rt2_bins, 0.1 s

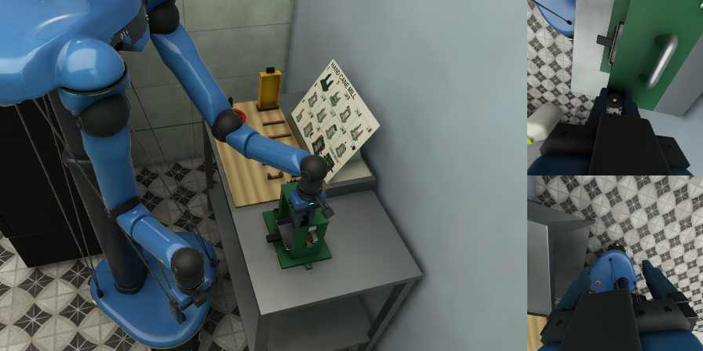R 290 -390 143, 0 0 -100, -64 -77 0, 94. L 564 -107 222, 0 0 -100, 88 47 0, 28. Base. Camera 477 -899 1253, -4 68 -73, 99 12 6

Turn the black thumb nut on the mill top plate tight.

0 128 128 128 128 128 128 0 128 128 128 128 128 89 255 128 128 128
